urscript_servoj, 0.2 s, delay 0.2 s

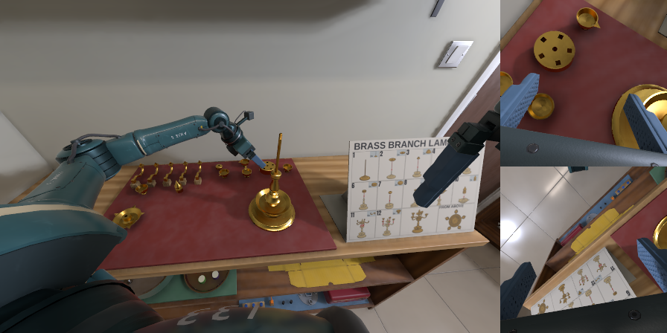R joints 139 43 -100 115 -48 97 -109, 319 -148 343, 0 0 -100, 0 100 0, 110. L joints 73 58 -69 95 -95 59 -5, 578 244 142, 47 -39 -79, -64 -77 0, 92. Torso joints 345. Base. Head 26 37. Camera 107 38 487, 72 35 -60, 44 -90 0
servoj([2.4236, 0.7440, -1.7420, 1.9996, -0.8353, 1.6957, -1.8941]) # right
rq_move(0) # right
servoj([1.2684, 1.0094, -1.2072, 1.6645, -1.6667, 1.0307, -0.0870]) # left
rq_move(41) # left
set_torso([0.345])
set_base([0.000, 0.000, 0.0000])
set_head([0.4511, 0.6490])

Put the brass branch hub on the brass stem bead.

servoj([2.4238, 0.7442, -1.7418, 1.9997, -0.8344, 1.6959, -1.8939]) # right
servoj([1.2627, 0.7490, -1.2288, 1.2365, -1.6689, 1.0006, -0.2756]) # left
set_base([0.000, 0.000, 0.0002])
